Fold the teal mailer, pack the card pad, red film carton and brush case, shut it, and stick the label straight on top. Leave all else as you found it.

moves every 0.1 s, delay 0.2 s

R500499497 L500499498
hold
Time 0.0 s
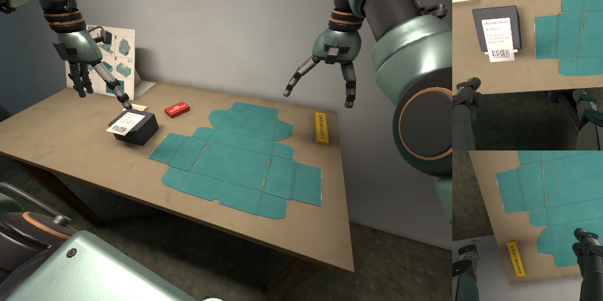C546 R558561360500600500410500543126t500425646i512574647m488574647e558525283 L424561358500600500590500457126t500575645i512426647m488426647e385516289

R500500497
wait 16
R501498497e500497498 L501497498
R501494497e500492499 L501493498e501493501
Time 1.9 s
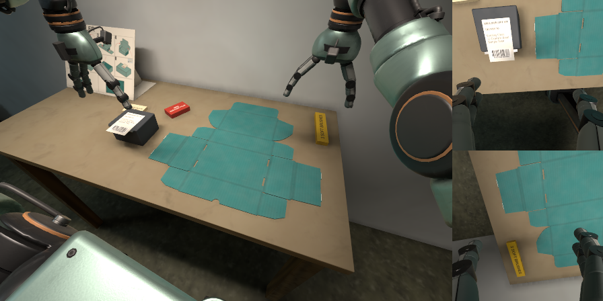C546 R558561360500600500410500543126t500425646i512574647m488574647e558526283 L424562358500600500590500457126t500575645i512426647m488426647e385516289

R501488497e500488500 L500488498e501488501
R500483497e500484500 L500482498e501483501
R500479497e500482501 L500478499e502478501
R500474497e501483502 L501473499e503473500
R501471497e501483502 L501470498e505469499
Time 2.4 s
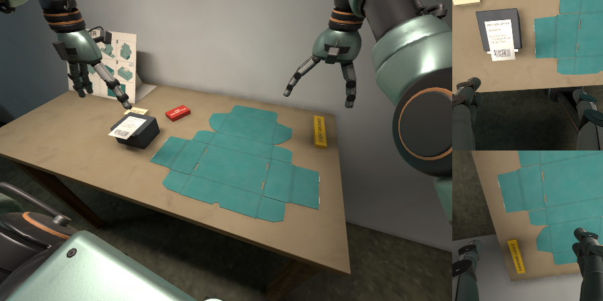C546 R558561360500600500410500543126t500425646i512574647m488574647e558526283 L424561358500600500590500457126t500575645i512426647m488426647e385517289

R501472497e501480501 L501471498e504471499
R501475497e500478500 L500475498e502475501
R500478497e500478500 L500478498e500478501
R500476498e500478500 L500476498e501476501
R500476498e500478500 L500475498e502475500
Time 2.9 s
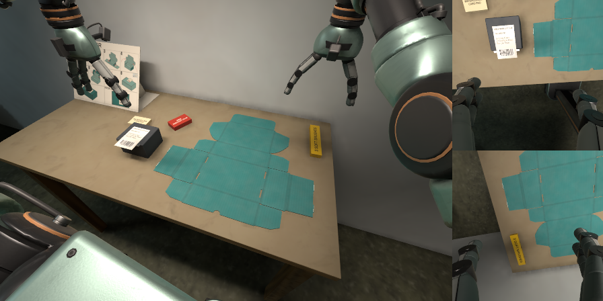C546 R558560360500600500410500543126t500425646i512574647m488574647e558528283 L424560358500600500590500457126t500575645i512426647m488426647e386515288

R501477497e500478500 L501476498e501476501
R501477497e500477500 L501477498e501477501
R501476497e500477500 L500476498e501476501
R501475497e500478500 L500475498e502475500
R500475497e500477500 L500474498e502474500
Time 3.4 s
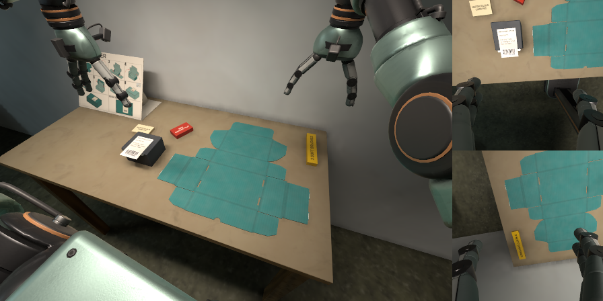C546 R558560360500600500410500543126t500425646i512574647m488574647e558528283 L424560358500600500590500457126t500575645i512426647m488426647e386515288

R500477497e500478500 L501477498e501476501
R500477497e500478500 L501476498e502476501
R501477497e500478500 L500477498e501477501
R501478497e500477500 L500478498e500478501
R501481497e499473499 L500481498e499481503
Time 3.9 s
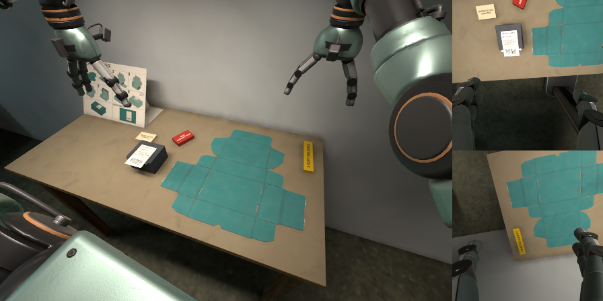C546 R558560360500600500410500543126t500425646i512574647m488574647e558528283 L424560358500600500590500457126t500575645i512426647m488426647e386515288

R500487497e499479498 L500486498e499487502
R500493497e499490498 L500492498
Re500499499
hold
hold
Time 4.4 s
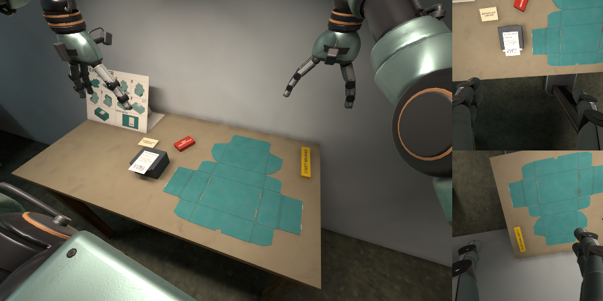C546 R558562360500600500410500543126t500425646i512574647m488574647e558525283 L424562358500600500590500457126t500575645i512426647m488426647e385517289

L501498498
hold
B499500504
B497499517
B494497534
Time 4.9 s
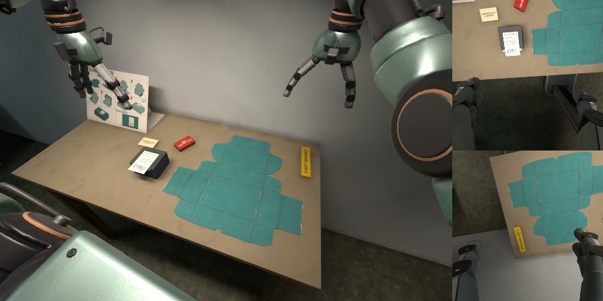C546 R558562360500600500410500543126t500425646i512574647m488574647e558525283 L424562358500600500590500457126t500575645i512426647m488426647e385516289

B492495550
B489494562
B488494566
B488495566
B491495557
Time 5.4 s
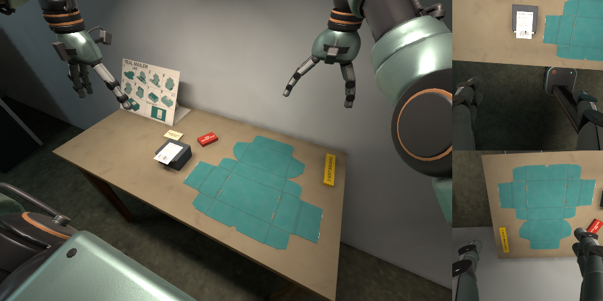C546 R558562360500600500410500543126t500425646i512574647m488574647e559525281 L424562357500600500590500457126t500575645i512426647m488426647e387517292

B493496544
B496497527
B498499510
hold
hold
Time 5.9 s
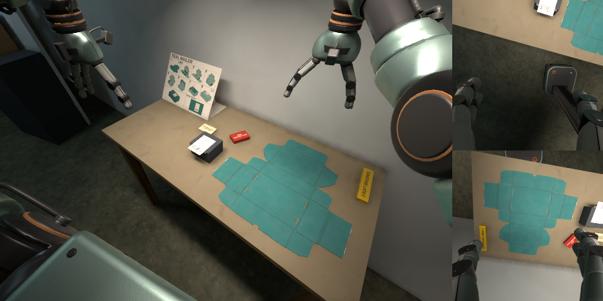C546 R559562360500600500410500543126t500425646i512574647m488574647e559526283 L424562358500600500590500457126t500575645i512426647m488426647e386516290

hold
hold
hold
hold
hold
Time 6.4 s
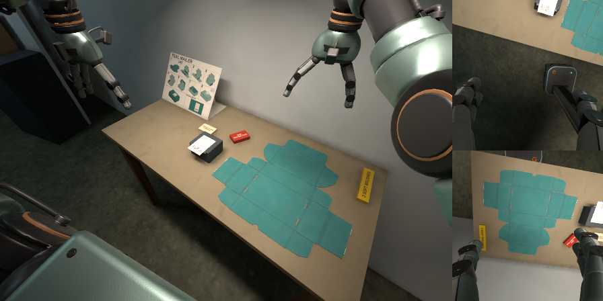C546 R558562360500600500410500543126t500425646i512574647m488574647e558525283 L424562358500600500590500457126t500575645i512426647m488426647e385516289

hold
hold
hold
L501499498
L503501499500501498500
L507505501501501496500
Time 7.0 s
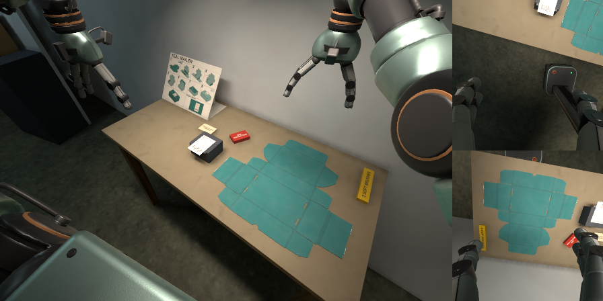C546 R558562360500600500410500543126t500425646i512574647m488574647e558525283 L424562358500600500590500457126t500575645i512426647m488426647e385516289

L511509504501501494500
L516512506502502491500
L520514507502503488500
L524516508502503486500
L529518509503503484500
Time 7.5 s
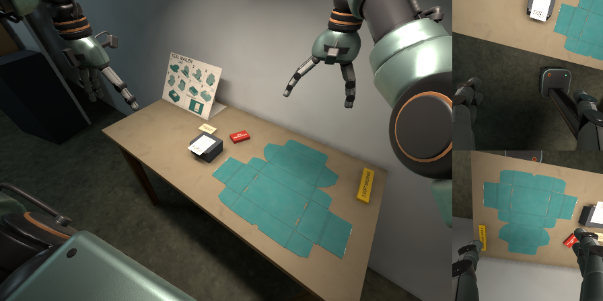C546 R558562360500600500410500543126t500425646i512574647m488574647e558526283 L428566360509600501589493455126t500575645i512426647m488426647e384519290

L533519509503503481500
L537517510504502479500
L539516511504501477500
L542514511504500475500
L543511511503499473500
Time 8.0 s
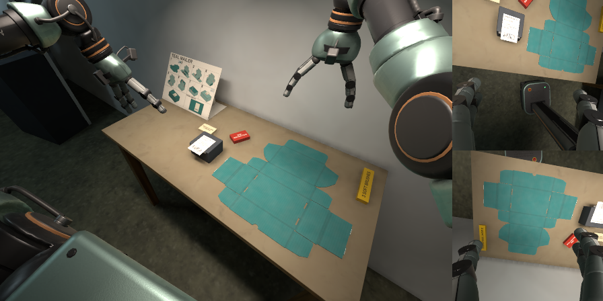C546 R558562360500600500410500543126t500425646i512574647m488574647e558526283 L445575366539592505580468450126t500575645i512426647m488426647e381532295

L543507511503497472500
L542504512503495471500
L540501513503492470500
L536498514502490470500
L531497515500488470500
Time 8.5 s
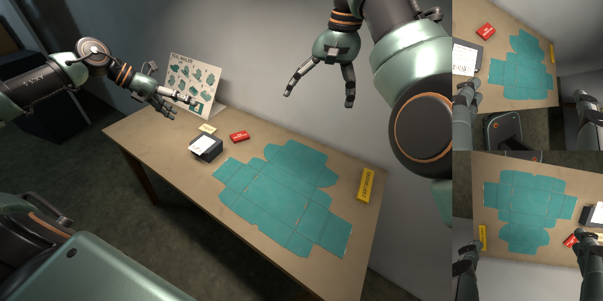C546 R558562360500600500410500543126t500425646i512574647m488574647e558526283 L469580374578562512558436449126t500575645i512426647m488426647e381554300

L526496516499487470500
L520496518498485471500
L513498519496483472500
L507501519494481473500
L502505519493480475500
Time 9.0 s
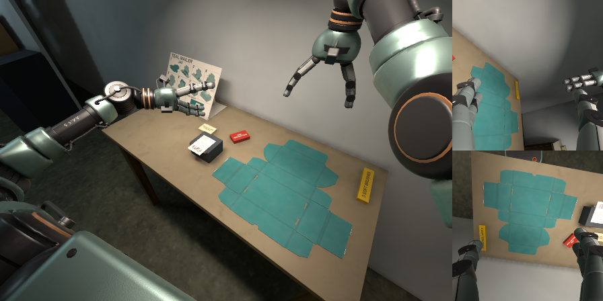C546 R558562360500600500410500543126t500425646i512574647m488574647e558526283 L484578384594514532526413459126t500575645i512426647m488426647e386579299

L498509518491480477500
L494515517489480478500
L492520515488480480500
L490525513487481482500
L490528509486482484500
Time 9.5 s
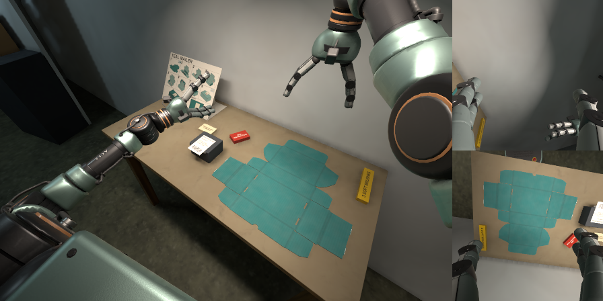C546 R558562360500600500410500543126t500425646i512574647m488574647e558526283 L484581396575482563496403477126t500575645i512426647m488426647e396602293

L490532505485483485500
L491533502485484487500
Re500497499 L492534499485485489500
L495534497485487491500
L497533495486489492500
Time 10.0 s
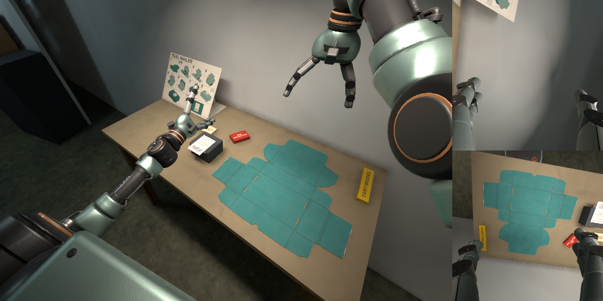C546 R558562360500600500410500543126t500425646i512574647m488574647e558527283 L479598402545483588471404497126t500575645i512426647m488426647e410619283

L498529493487491493500
L499526493489492494500
L500523493490493495500
L501518493492495496500
L501513493494497497500
